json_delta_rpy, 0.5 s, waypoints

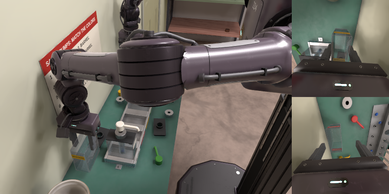R 562 -327 872, 0 0 -100, -100 3 0, 92. L 569 240 863, 0 1 -100, 100 -1 0, 48. Base. Camera 285 657 1434, 16 -76 -63, -98 -21 0

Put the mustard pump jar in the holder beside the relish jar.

{"right": {"position": {"x": -0.1, "y": -0.3, "z": 0.1}, "rotation": {"roll": 0.1, "pitch": -0.3, "yaw": 0.8}, "grip": 0.83}, "left": {"position": {"x": -13.2, "y": -30.3, "z": 94.6}, "rotation": {"roll": 0.1, "pitch": -0.7, "yaw": -11.5}, "grip": 0.41}, "base": {"forward": -0.5, "left": 0.1, "turn_left": 0.0}}
